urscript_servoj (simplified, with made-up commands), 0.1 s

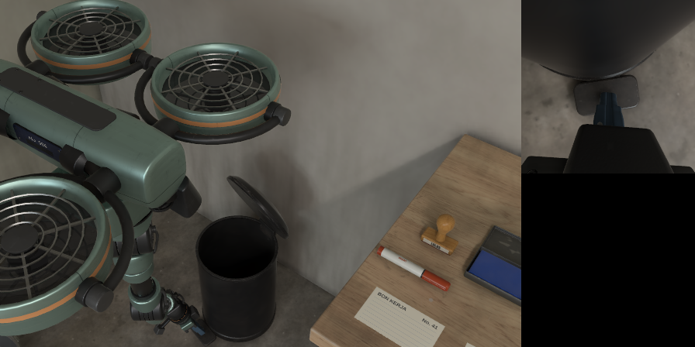R joints -133 -1 8 40 -36 -36 95, 1 237 30, 20 32 -93, 85 -53 1, 0. Torso joints 186. Camera 696 -488 1720, -39 60 -70, 84 55 1
servoj([-2.3204, -0.0161, 0.1470, 0.7050, -0.6241, -0.6294, 1.6586])
rq_move(255)
set_torso([0.186])

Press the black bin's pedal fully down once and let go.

servoj([-2.3170, 0.0002, 0.1496, 0.6654, -0.6419, -0.6073, 1.6764])
